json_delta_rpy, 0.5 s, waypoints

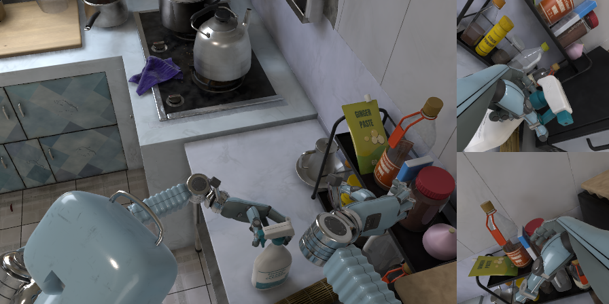R 499 -350 507, 78 46 -43, 43 -89 -16, 108, tips 16 23 126, 25 155 127, 7 155 127, -11 156 122, -28 156 103. L 467 -176 231, -80 -59 -7, -59 77 26, 73, tips 16 -39 127, 26 -128 127, 7 -128 127, -10 -63 72, -21 -61 62. Camera -143 -274 1236, 63 23 -74, 37 -93 2

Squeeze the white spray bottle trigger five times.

{"right": {"position": {"x": 0.0, "y": -0.2, "z": -0.5}}, "left": {"position": {"x": 3.4, "y": -3.0, "z": -2.0}, "rotation": {"roll": -1.8, "pitch": -1.2, "yaw": -0.1}, "grip": 0.64, "thumb": {"thumb_x": 0.0, "thumb_y": -0.6, "thumb_z": 0.0}, "index": {"index_x": 0.0, "index_y": 5.5, "index_z": 0.0}, "middle": {"middle_x": 0.0, "middle_y": -0.3, "middle_z": 0.0}, "ring": {"ring_x": -0.2, "ring_y": -0.2, "ring_z": 0.0}, "little": {"little_x": 0.5, "little_y": -0.5, "little_z": -0.7}}}
